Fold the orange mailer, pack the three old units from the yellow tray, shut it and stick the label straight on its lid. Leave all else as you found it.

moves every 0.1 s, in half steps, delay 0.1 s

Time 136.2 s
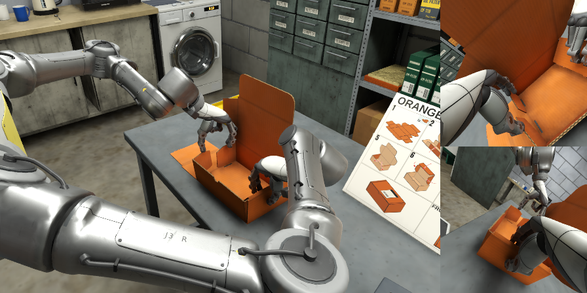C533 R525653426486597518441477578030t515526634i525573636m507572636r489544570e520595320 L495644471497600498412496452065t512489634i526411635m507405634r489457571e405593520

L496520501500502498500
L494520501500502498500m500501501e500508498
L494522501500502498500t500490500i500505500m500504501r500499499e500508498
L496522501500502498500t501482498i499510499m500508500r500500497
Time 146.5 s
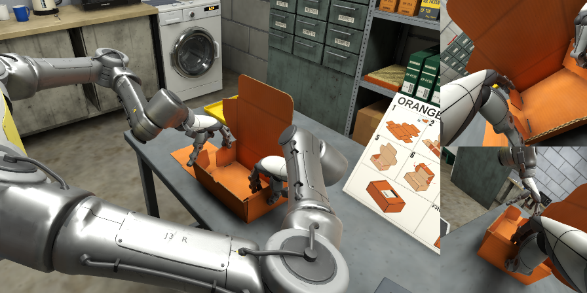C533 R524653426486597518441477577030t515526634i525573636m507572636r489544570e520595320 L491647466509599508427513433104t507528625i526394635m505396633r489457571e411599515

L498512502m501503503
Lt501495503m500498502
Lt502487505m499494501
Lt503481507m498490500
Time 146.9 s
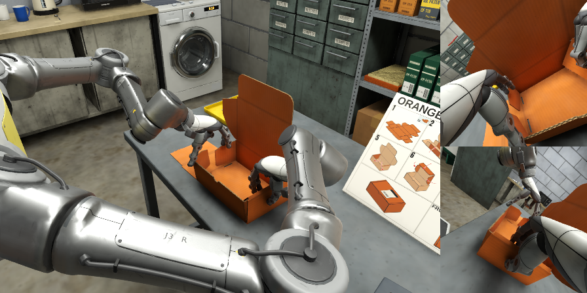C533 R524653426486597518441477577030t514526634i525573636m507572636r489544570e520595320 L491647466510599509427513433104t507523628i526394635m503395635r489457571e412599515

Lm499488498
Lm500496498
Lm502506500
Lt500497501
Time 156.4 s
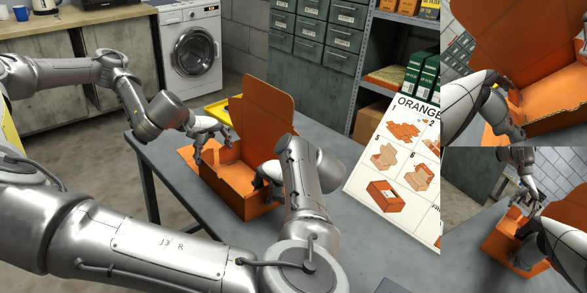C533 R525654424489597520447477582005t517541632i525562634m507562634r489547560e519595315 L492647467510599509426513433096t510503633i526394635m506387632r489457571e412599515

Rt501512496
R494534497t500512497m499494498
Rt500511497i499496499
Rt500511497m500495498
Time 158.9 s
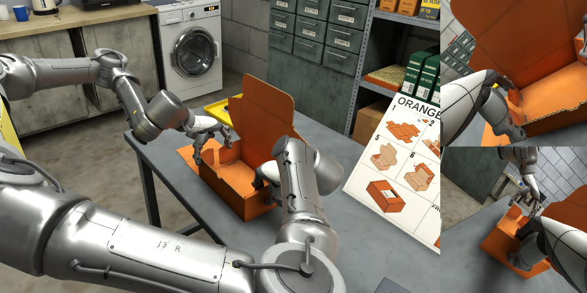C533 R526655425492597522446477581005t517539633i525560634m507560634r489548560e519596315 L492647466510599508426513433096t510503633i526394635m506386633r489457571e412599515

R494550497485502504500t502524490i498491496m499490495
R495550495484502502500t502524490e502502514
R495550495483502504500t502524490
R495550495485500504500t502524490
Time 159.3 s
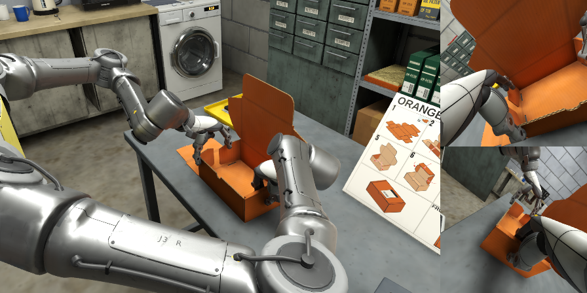C533 R526655425495598517446483582004t517540632i524560634m507560633r489547559e520593317 L492647466510599508426513433096t510503633i526394635m506386633r489457571e412599515

Rt502524490
Rt502524490
Rt502524490
Rt502524490
Rt502524490
Rt502524490
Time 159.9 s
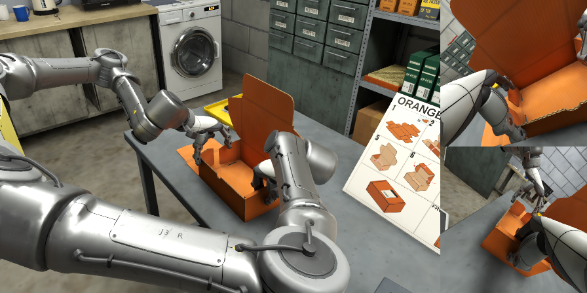C533 R526655425497599513445487583004t517540632i524560634m506560633r489547558e520592318 L492647466510599508426513433096t510503633i526394635m506387633r489457571e412599515

Rt502524490
R495550493491502507500t502524490
R495552493t502524490
R495552495491500505500t502524490
R495554495489500505500t502524490
Rt502524490
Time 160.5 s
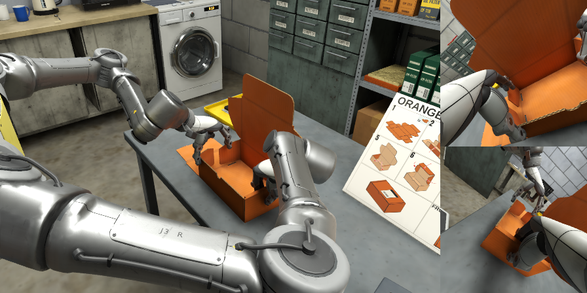C533 R526655425498599512446488583004t517540632i524560634m506560633r489547558e520592318 L492647466510599508426513433096t510503633i526394635m506386633r489457571e412599515

R495554493489500505500t502524490
R495556493489500505500t502524489
Rt502524490
R497554494491502507500t502524490
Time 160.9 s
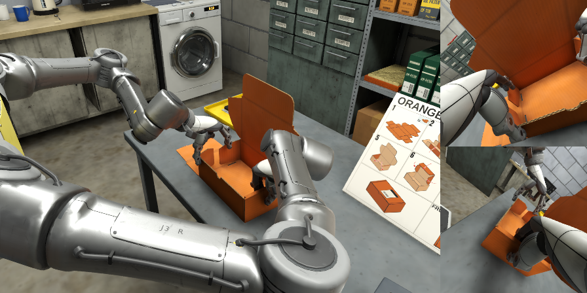C533 R526655425500600510445492583003t517540632i524560633m506560633r489546557e521591319 L492647466510599508426513433096t510503633i526394635m506386633r489457571e412599515

Rt502524490
Rt502524490
Rt502524490
Rt502524490
Rt502524490
Rt502521491i499492497m500491496
R495554493495500509500t501517494i500494498m500493497
R495554495498500512500t501513495i500496499m500495498
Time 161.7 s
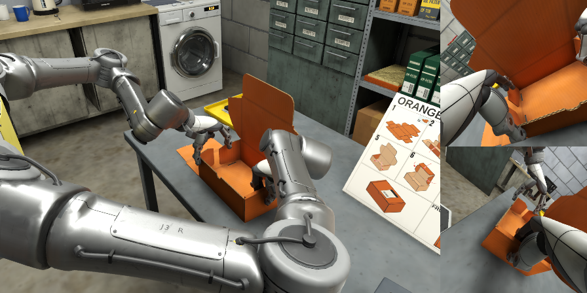C533 R526655425500600509446492584004t517540632i524560633m507560633r489546557e521590319 L492647466510599508426513433096t510503633i526394635m506386633r489457571e412599515

R495552495502500514500t500511496i500497499m499496498
R495550495504500515500t500510497i499498499m499497499
R494550497504500517500t500510497m499498499
R494548497504502517500t500509498i500499500m500498500
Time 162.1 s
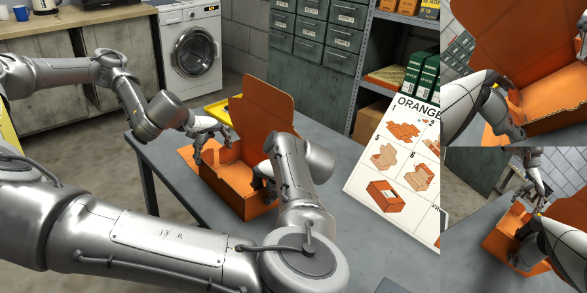C533 R525655425496599516445485582005t517538633i525560633m506559633r489547558e520593317 L492647466510599508426513433096t510503633i526394635m506387633r489457571e412599515

R492548499502502514500t500509498m500499500
R492548499500500514500t500509498i500500501
R494548499498500514500t501510497
Rt501510497
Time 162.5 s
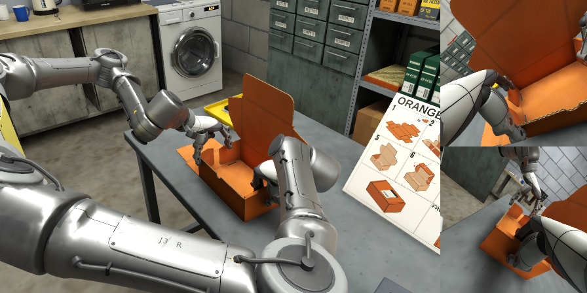C533 R525655425493598520446479581007t516536634i525560634m506559633r489547558e519595316 L492647466509599508426513433096t510503633i526394635m506386633r489457571e412599515

Rt501510497i500500499
Rt501510497
Rt501510498
Rt501510497
Rt501510498
R492548499t501510498
R492550499t501509498
R492552501t501510497
R490552501t501510497
Rt501510497
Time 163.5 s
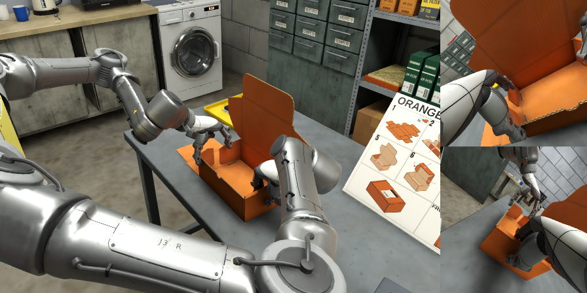C533 R525655426492597522446478581008t516535634i525560633m506559633r489547558e519596316 L492647466509599508426513433096t510502633i526394635m506386633r489457571e411599515

Rt501510497
Rt501510497
Rt501510498
Rt501510498
Rt501510498
Rt501509498i500501501m500501500
R492552499496500512500t500507498i500502501
R492550497502500514500t500506499i500502501m500502501r500500502
R492548497505500519500t500505499i500502500r500499503
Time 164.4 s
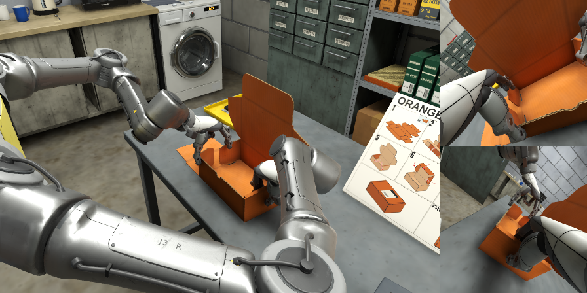C533 R525655426492597523446476581010t516534634i525561634m506560633r489547558e519597315 L492647466509599508426512433096t510502633i526394635m506386633r489457571e411599515

R492548497507500521500t500505499m500502501r500499504
R492546499505500519500t500505499r500498504
Rt500505499i501501501r500498504
Rr500498504
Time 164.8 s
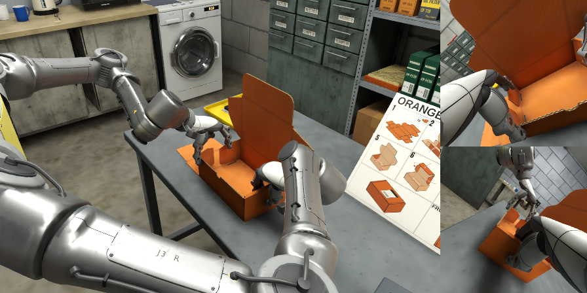C533 R525655426487594531447467578013t516533634i525563634m506562634r489547560e517601314 L492647466509599508426513433096t510502633i526394635m506386633r489457571e411599515

R499502504500500500500r500498504 L501502504500500500500
Rr500498504
R497504506t500505499i500499500m500499500r500499502
Rt500503499
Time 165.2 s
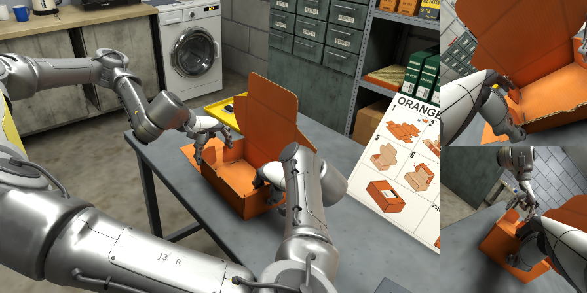C533 R526655426487594532447466578012t516535634i526564635m506563635r489545564e517601313 L493648467509599509426513434093t510502633i526394635m506391634r489457571e411599515

Ri499498499
Rm500498499 L496502499
R492518499499500506500
R486540496500498516500
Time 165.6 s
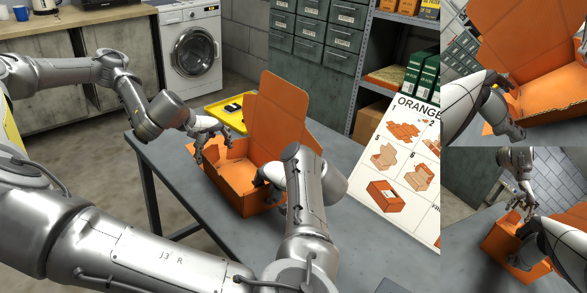C533 R526654426487594532448466578011t516536634i525564635m506562635r489545565e517601313 L492648467509599508426512433093t510501633i526394635m506391634r489457571e411599515

R485550494499498520500t500503500m500499500
R487550494502498516500
R488550496500500512500r500498502
hold
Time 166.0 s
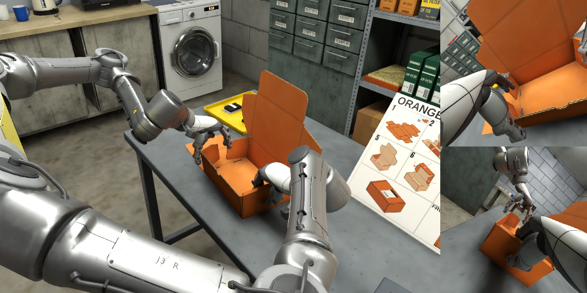C533 R525655426480591536450459576011t516534634i525563635m506561635r489547564e516605313 L492647467510599508426513434093t510501633i526394635m506391634r489457571e411599515

R486552498 L502502502
R486554500493498509500
R486554500
R486556500494498511500
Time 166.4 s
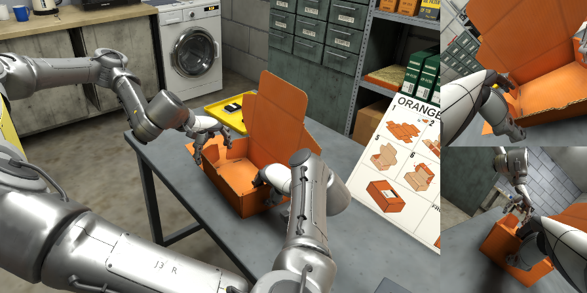C533 R525655426480590538450457575011t516535634i525563635m506561635r489548565e516606313 L492647466509599508426513434093t510501633i526394635m506391634r489457571e412599515

R486558500
R488558500
R488558500r501496501
hold
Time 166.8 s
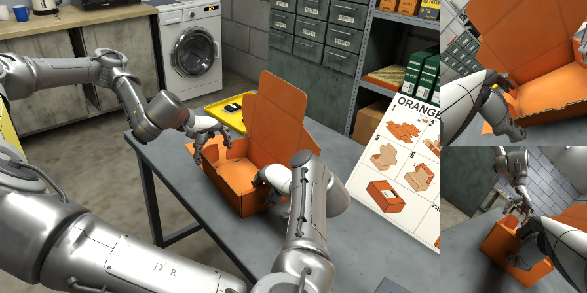C533 R524655427480589540450456574011t516535634i525563635m506561635r489548565e515607313 L492647466510599508426513434093t510501633i526394635m506391634r489457571e412599515

hold
Lt499506501i499495499m500497501
Lt498511499
Lt498514497i499495499m500497501
Lt498516494i500496499
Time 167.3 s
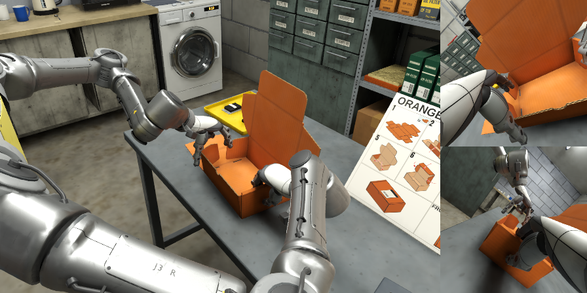C533 R524655427480589540450456574011t516535634i525563635m506561635r489548565e515607313 L492647466509599508426513434104t509510633i525389634m506388635r489457571e411599515

Lt498513494i500496499
Li500497499
Lt500502499i500497499
hold
hold
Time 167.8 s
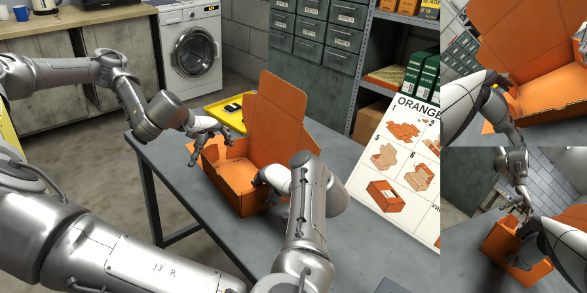C533 R524655427480589540450456574011t516535634i525563635m506561635r489548565e515607313 L492647466509599508426513434104t507525627i525383633m506387635r489457571e411599515

Li500499500
Li500499500
L505504505i500498499
Li500497499
L504504503
hold
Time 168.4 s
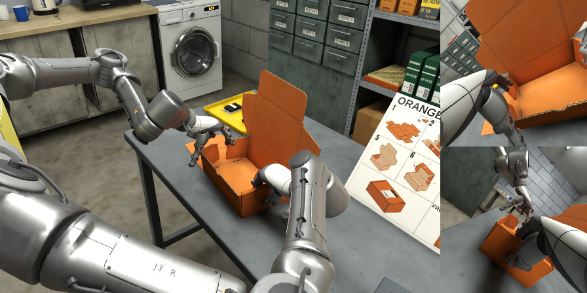C533 R524655427480589540450456574011t516535634i525563635m506561635r489548565e515607313 L492648467509599508426513433104t507525627i525379631m506387635r489457571e412599515

hold
R488556500488500511500 L503500506502502498500
R488556500486502510500 L507494511505506495500
R490552501485502508500 L510488516507508491500
R490550499483502508500e502500512 L511486520508510489500
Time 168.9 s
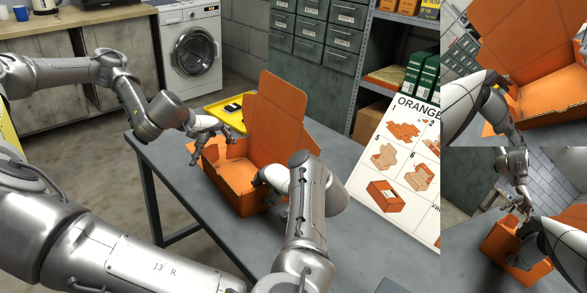C533 R524655427481590539451457575011t516535634i525563635m506561635r489548565e515606312 L493647467511599510425515435104t507525627i525379631m506387635r489457571e411598515

R490548499483504508500 L513490522507510491500
R490544499483504506500 L513496522505506493500
R492542497483502506500 L511500520503502496500
R492540497485504506500 L509504519500502500500
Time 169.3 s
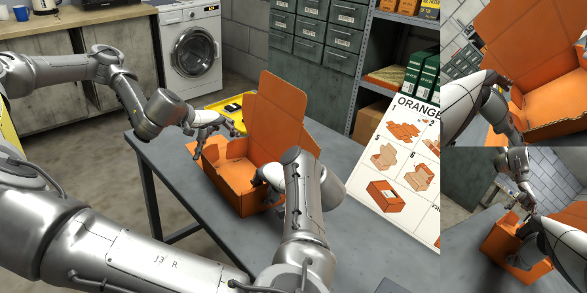C533 R524655427484593535452462579011t516535635i525563635m506561635r489547565e517602312 L496644471519597515423524441104t507525627i525379631m506387635r489457571e408597517

R492538497485504506500 L508504515
R492536497485504506500t500504499 L507504511
R495532495485504504500
R495530495485504504500
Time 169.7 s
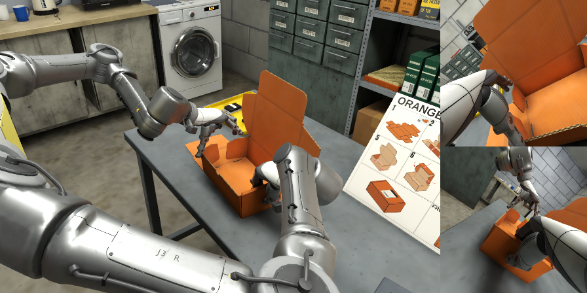C533 R524655427487595530453468582011t516535634i525563635m506561635r489546564e518599312 L498644474519597514422524442104t507526626i525379631m506387635r489457571e407596518

R495530495487504504500 Lt500498501
R495528495489504505500t500503499 Lt500497501
hold
R495528495493500507500 Lt500499501
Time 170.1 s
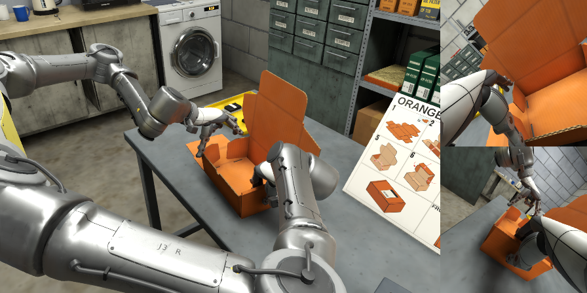C533 R524655426490596525455473585010t516537634i525563635m506562635r489545564e518596313 L498644475519597514422524442104t507525626i525379631m506387635r489457571e407596518

Lt500501500
Lt500501500
hold
hold
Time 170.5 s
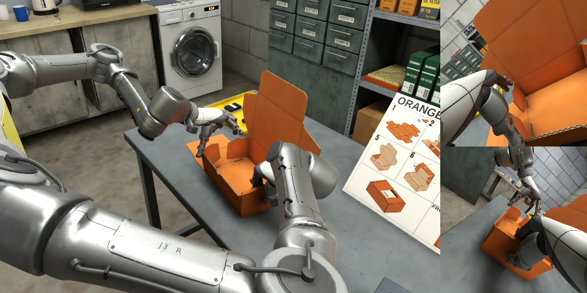C533 R524654426489596525455473585010t516537634i525563635m506562635r489545564e518596313 L498644475519597514422524442104t507525627i525379631m506387635r489457571e407596518

Lt500501499
L498502500
hold
hold
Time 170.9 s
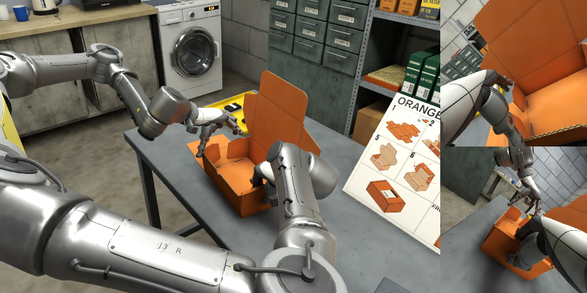C533 R524654426489596525455473585010t516537634i525563635m506562635r489545564e518596313 L498644474519597514422524442104t507525626i525379631m506387635r489457571e407596518

hold
L502504500498502500500
L504506501498504502500
L504508501495506505500
L506510501495506507500
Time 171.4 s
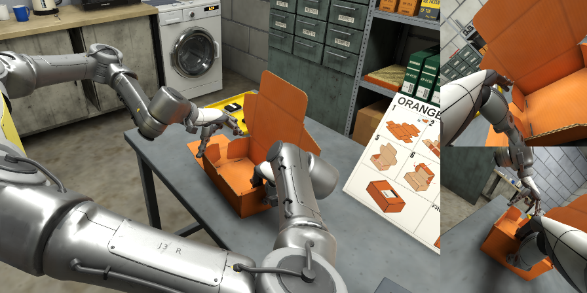C533 R524654426490596525455473585010t516537634i525563635m506562635r489545564e518596313 L498645474518597513421522443104t507525626i525379631m506387635r489457571e407596518

L504512501495506507500t500499501
L500510500495504507500
L496510499495502505500e506492499
L496510499497500504500m501501500
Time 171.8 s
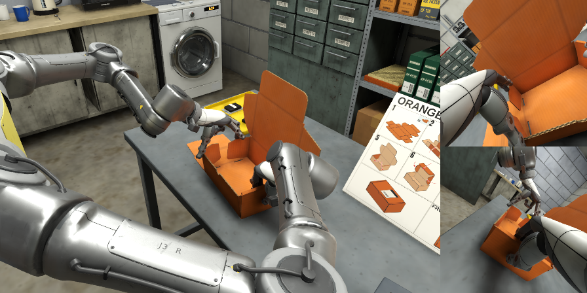C533 R524654426490596525455473585010t516537634i525563635m506562635r489545564e518596313 L498646474513599509418516445104t507525627i525379631m506386635r489457571e407594519

L496510499497500504500m502503501
L496510499m502505502
Lm501508503
hold
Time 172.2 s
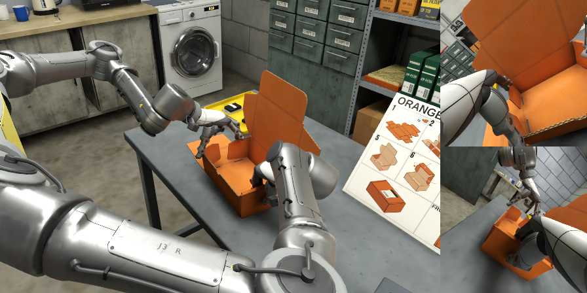C533 R524654426489596525455473585010t516537634i525563635m506562635r489545564e518596313 L498646473513599508418515445104t507524627i525379631m508385635r489457571e407594519

Lm499508503
Lm498506502
Lt501491504m498504500
L498512502t502482506m499502499
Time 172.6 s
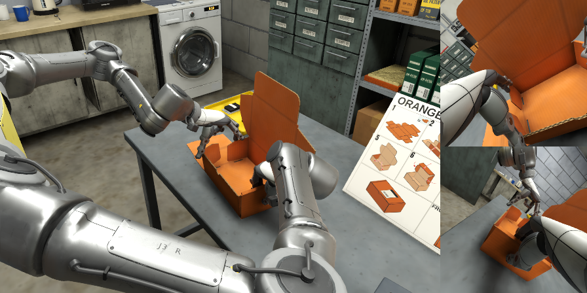C533 R524654426489596525455473585010t516537634i525563635m506562635r489545564e518596313 L498646473513599509418516445104t507524627i525379631m506391637r489457571e407594519

Lm501502498
Lt503477505
Lt504474504m502506499
Lm501508500
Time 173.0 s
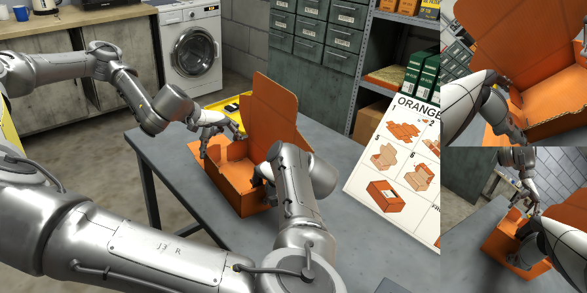C533 R524654426490596525455473585010t516537634i525563635m506562635r489545564e518596313 L498647473512599508418515445104t509506633i525379631m507390634r489457571e407594519

Lt502485503m501510501
Ri500498500 Lt502489502m499501502
Lt501493501m499496501
Lt500501500m499495500
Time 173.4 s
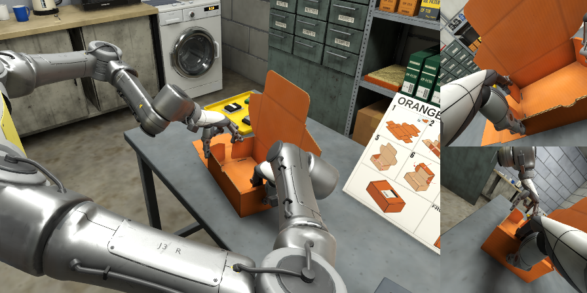C533 R524654426489596525456473585010t516537634i525564635m506563635r489545563e518596313 L497647473512599507417514445090t511495636i525379631m508398635r489457571e407594519

L502502502500500500500t499510498m499492499
Lt497518495m499491499
Lt497521494m499490499
Lt498515495m500494499
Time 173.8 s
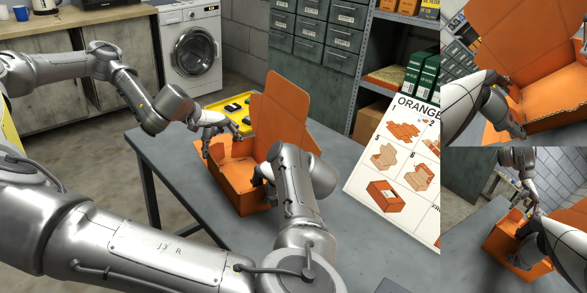C533 R524654426489596525456473585010t516537634i525564635m506563635r489545563e518596313 L498647473511599508417514446104t509505634i525379631m506391635r489457571e407594519

R495528495493500505500t500508498i500495498m500495498 Lt500500501m502499500
R495526495t502518494i499490497m500490496r500500502 Lt501490503m502505501
R495526495493500505500t503527488i498485494m499486493r500500501 Lt501489504m501506501
Rt503527488i497485494m499486493r500501499 Lt501493502m500505501
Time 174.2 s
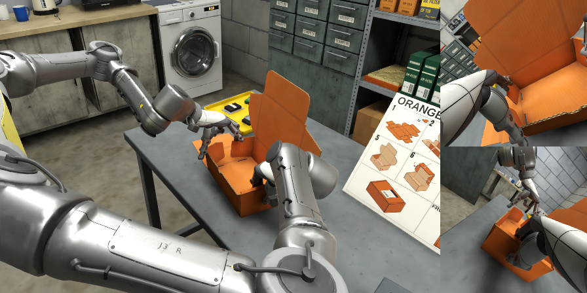C533 R524655426490596524456474586007t517539633i526563635m507562635r489545563e518596313 L498648473511599508417514445104t509512632i525379631m507389635r489457571e407594519

Rt503527488i497485494m499485493r500500498 Lt500501499m499503500
R500500502500500500500t503527488 Lt500499499
Rt503527488r500499499 Lt501497500
Rt503527488 Lt500498501
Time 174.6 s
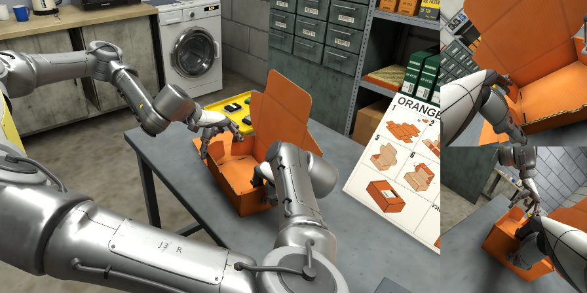C533 R525654426491597524455474586004t517540633i526561635m506559635r489546561e518595312 L498648473511599507417513445104t509508633i525379631m506393635r489457571e407594519

Rt503527488m499488493 Lt500499501
Rt503527488
R494502499t503527488
R492510497495502503500t503527488
